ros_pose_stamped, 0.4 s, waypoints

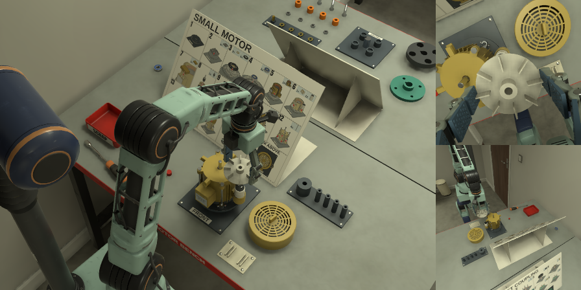R 449 60 252, 0 0 -100, -9 -100 0, 87. Base. Camera -240 -492 1458, 46 42 -78, 69 -73 1
pose: {position: {x: 0.4489, y: 0.0598, z: 0.2515}, orientation: {x: -0.999, y: 0.047, z: -0.002, w: 0.002}}
gripper: {position: 0.0866}
base: {forward: 0.0000, left: 0.0000, turn_left: 0.000}

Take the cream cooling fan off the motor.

pose: {position: {x: 0.4305, y: -0.0899, z: 0.2493}, orientation: {x: -0.990, y: 0.144, z: 0.001, w: 0.001}}
gripper: {position: 0.0774}
base: {forward: 0.0001, left: 0.0000, turn_left: 0.000}
